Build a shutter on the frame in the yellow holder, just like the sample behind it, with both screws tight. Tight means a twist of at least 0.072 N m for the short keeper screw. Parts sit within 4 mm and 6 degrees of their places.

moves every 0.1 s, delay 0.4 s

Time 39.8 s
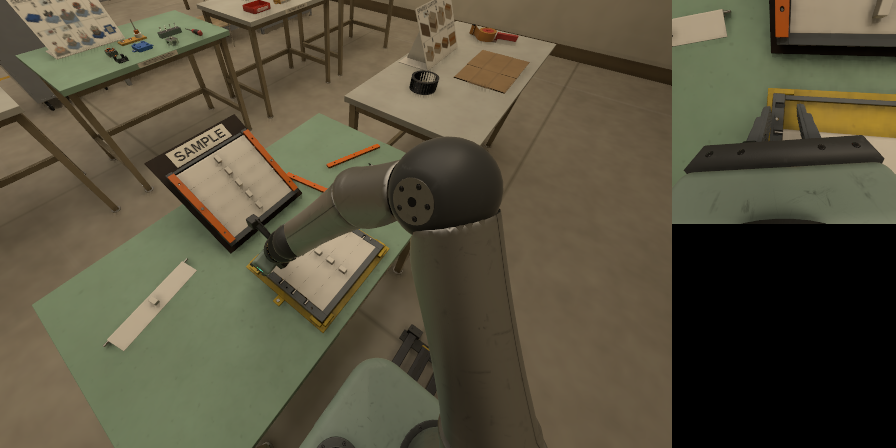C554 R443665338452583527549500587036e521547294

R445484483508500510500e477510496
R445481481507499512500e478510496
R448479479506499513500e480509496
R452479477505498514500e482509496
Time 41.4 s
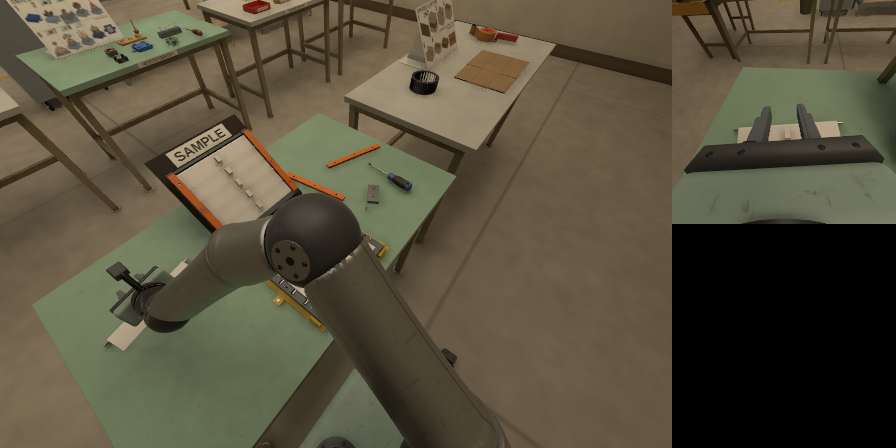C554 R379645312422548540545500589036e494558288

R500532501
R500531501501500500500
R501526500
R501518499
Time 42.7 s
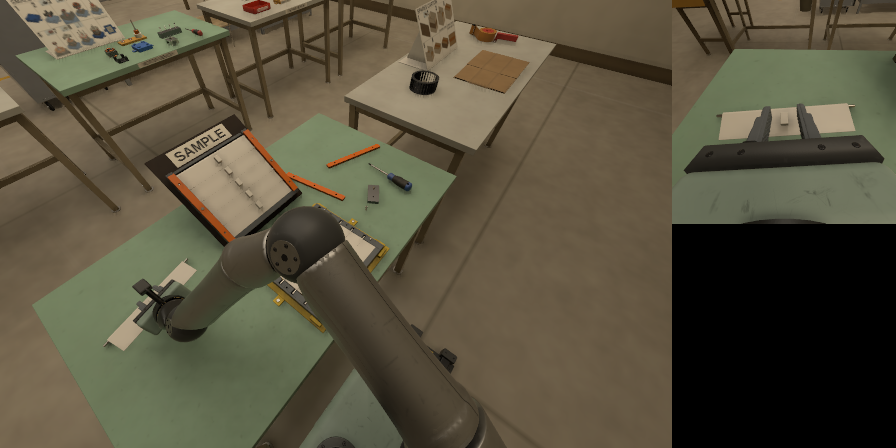C554 R380663312422547540545500589036e490572295

R497510501
hold
hold
hold
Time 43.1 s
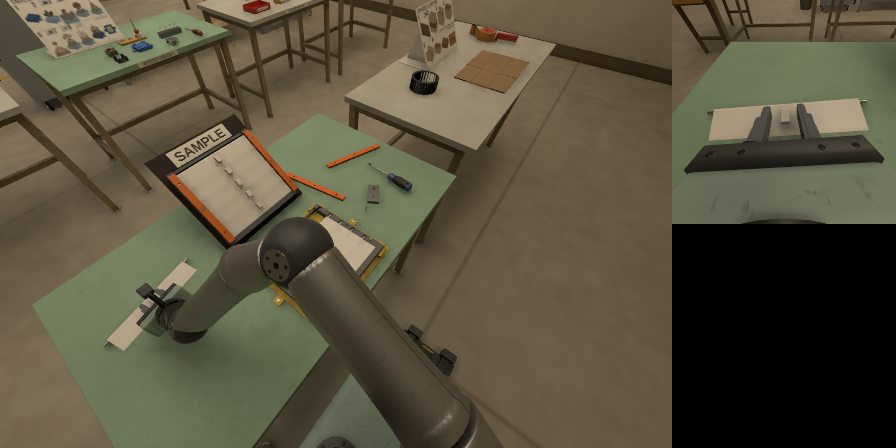C554 R376671313422548540545500589036e486580296

R500500500499500500464
hold
hold
hold
R500498500
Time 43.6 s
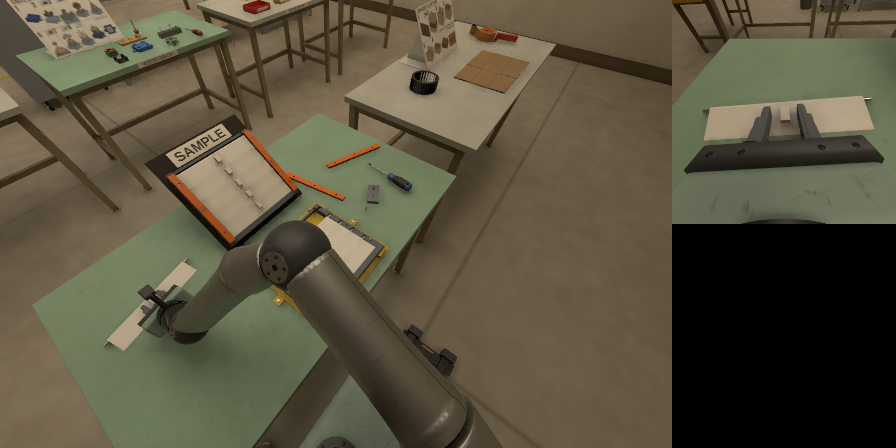C554 R376672313422548540545500589035e486581296

R500490500
R500481501
R500475501
R500475500
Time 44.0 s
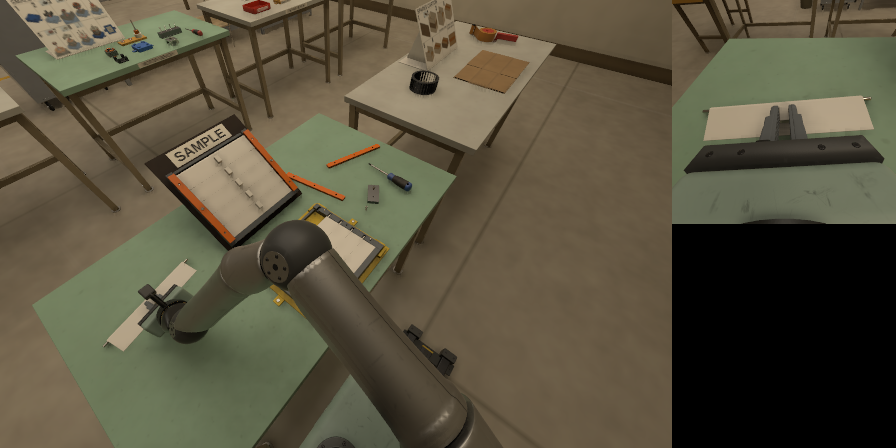C554 R376672313422548540545500589013e486580296

R500484499
R500495500
hold
hold
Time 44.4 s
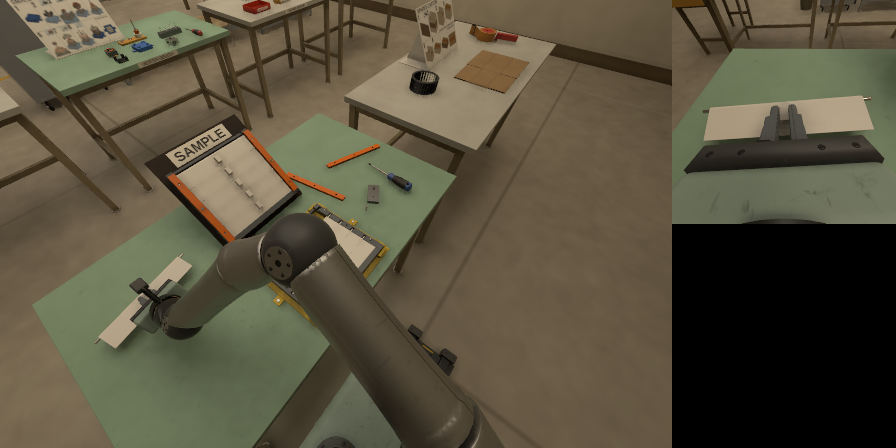C554 R376662313422548540545500589013e489573294

R512498492500501500500e503490496
R525496485500501499500
R537494485499502498500
R545495491498503497500
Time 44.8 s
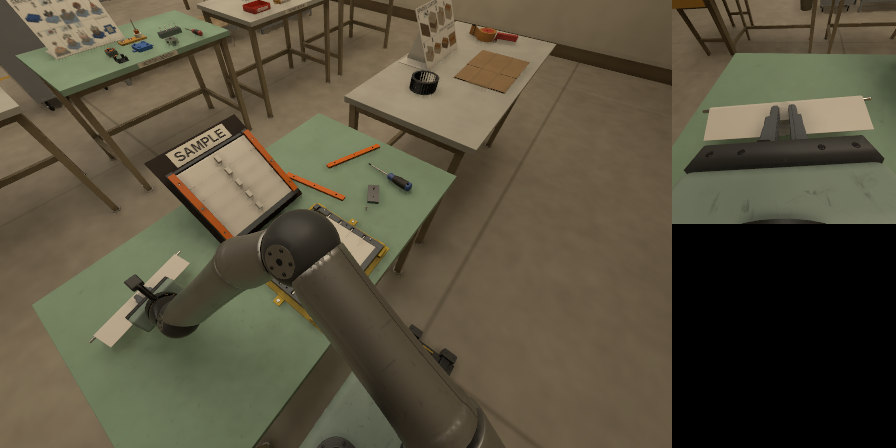C554 R376661313422548540545500589013e489572294

R549496501498503497500
R549497512498503497500e530479504
R546499522498502497500e531482506
R543500529498502496500
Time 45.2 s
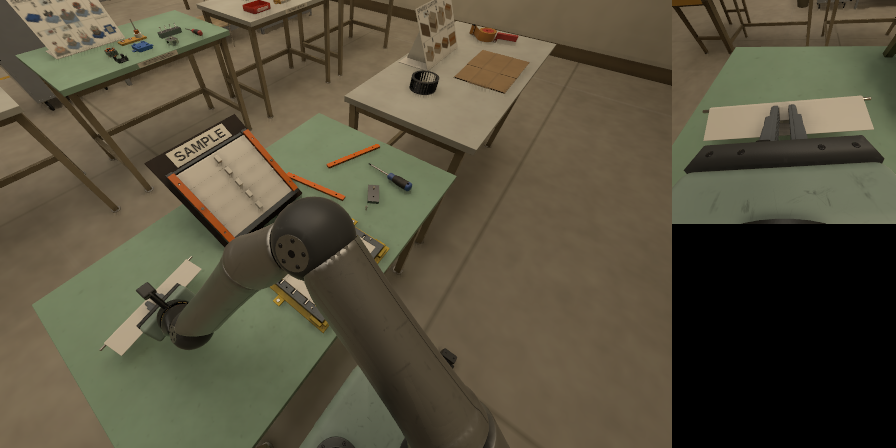C554 R392659308424550541548500588013e496562293

R542501534498503496500
R541501534498503497500
R540500534498503497500
R540501533498503497500e530494505
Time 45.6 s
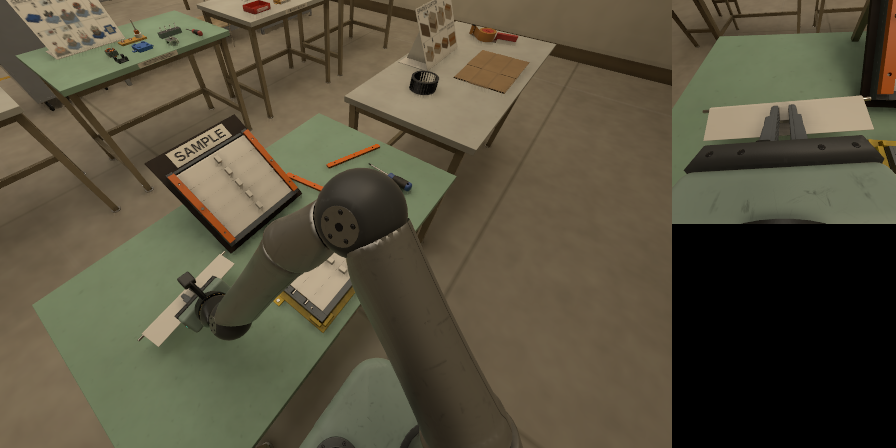C554 R410658315428554543551500586013e506556295

R540501533498503497500e529495503
R540500534498503497500e530496504
R540500534498503497500e530498504
R540501534498503497500e530499503
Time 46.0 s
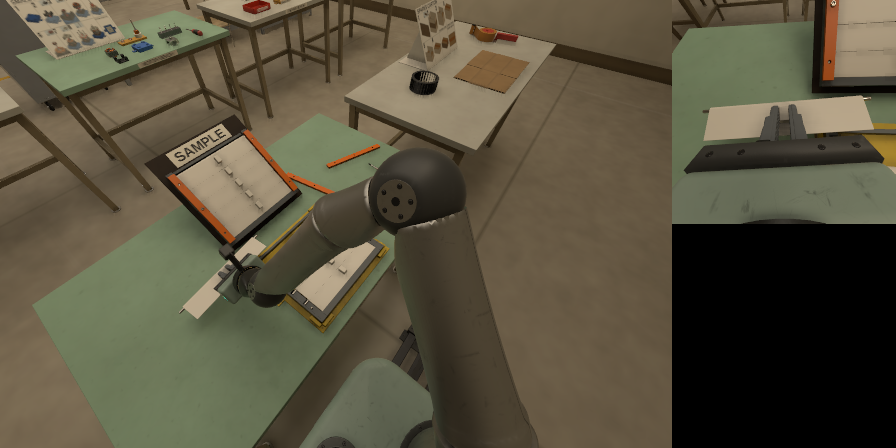C554 R430659331433560544555501583013e525552299

R540501534498503497500e529500503
R540500533498503497500e527501503
R536501530499503497500e524502502
R530503525499502498500e520505503
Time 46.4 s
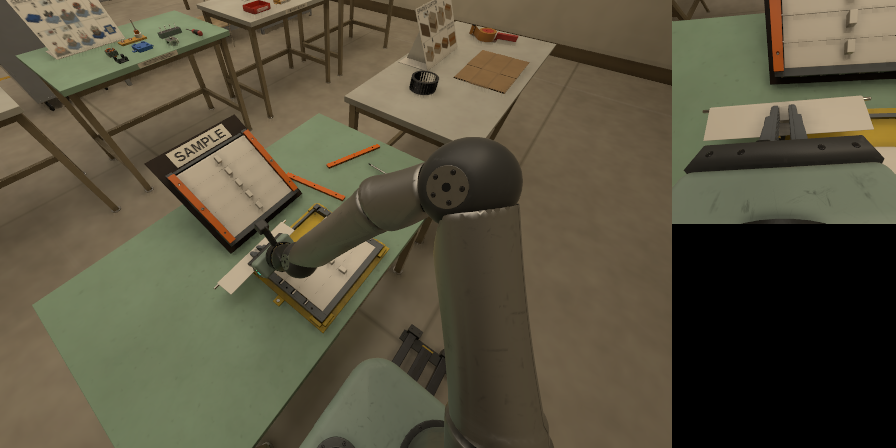C554 R448659347438564545559500581013e538550301

R521506518499501499500
R512509511
R505506505
hold
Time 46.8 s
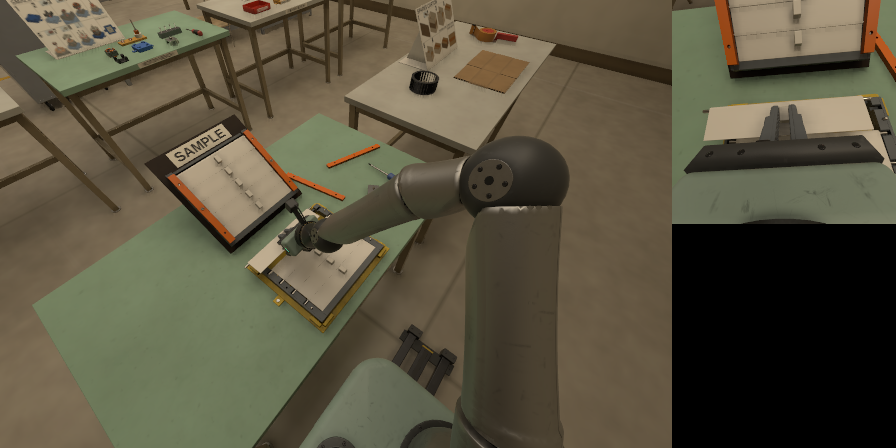C554 R464659360443568546562500578013e549552302

hold
hold
hold
R499507500
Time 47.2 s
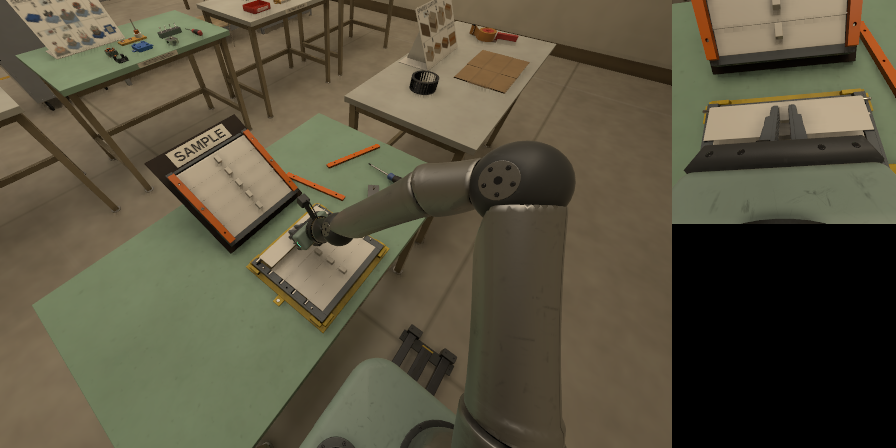C554 R468662363443568546562500578013e552554304

R499513501
R500513501
R500509500500500499500
R500504500
hold
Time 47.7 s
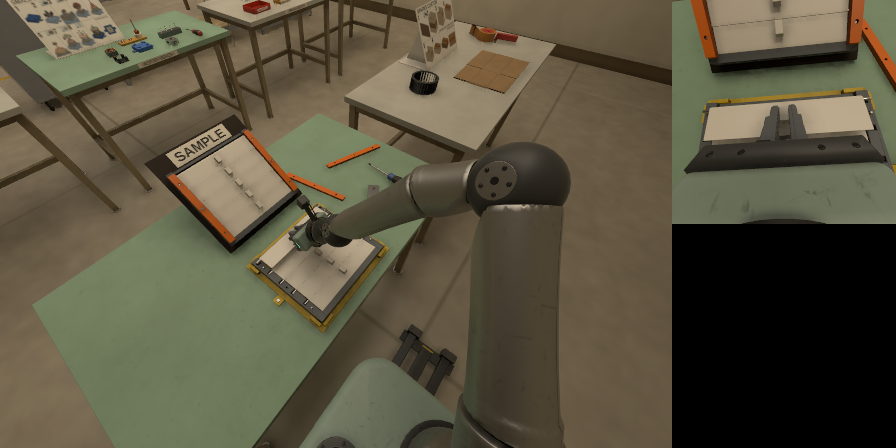C554 R468665363443568545562500578013e552556306

hold
hold
R500501500500500500523
hold
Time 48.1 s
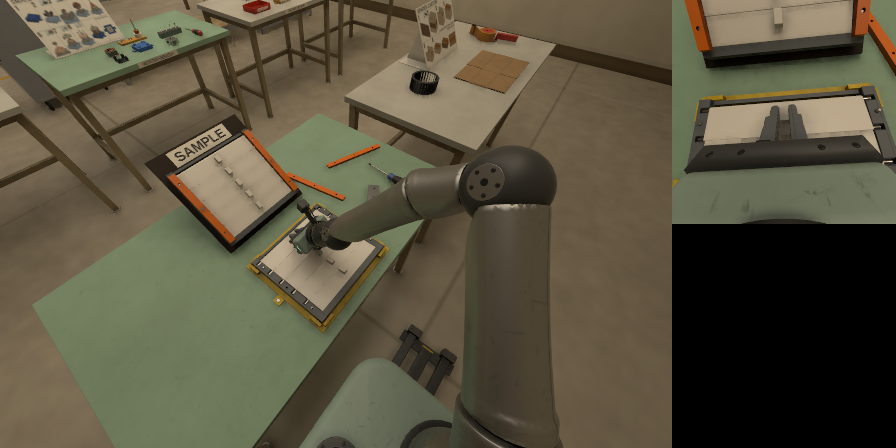C554 R468667363443569545562500578013e551558307

hold
hold
hold
hold
R502489508500499501508
